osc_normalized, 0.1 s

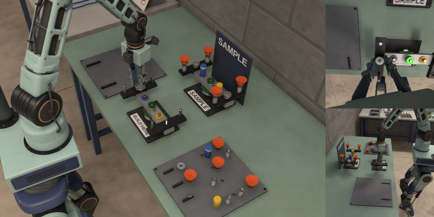R 408 183 972, 0 0 -100, 38 -92 0, 29. Base. Camera 32 -833 1935, 30 63 -72, 90 -43 0

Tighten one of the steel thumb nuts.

[-0.002, -0.002, 0.000, -0.001, 0.000, -0.315, 0.74, 0.000, 0.000, 0.000]
